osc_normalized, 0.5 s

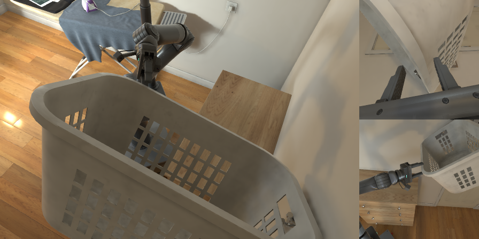R 549 7 1538, 97 -24 -2, -8 -22 -97, 56. Camera 1045 -76 2101, -52 20 -83, 32 95 3

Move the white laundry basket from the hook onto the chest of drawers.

[0.441, 0.240, -0.111, 0.245, 0.270, -0.433, -0.02]
